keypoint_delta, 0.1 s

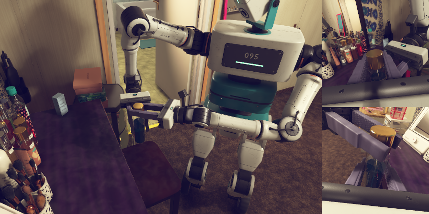R -74 605 684, 20 39 -90, -98 0 -22, 48. L -91 526 710, -93 13 34, 34 0 94, 38. Camera 739, 1 59 81, 100 -2 0

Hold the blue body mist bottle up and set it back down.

R500498499490500498510500502 L501504499497502491503502509
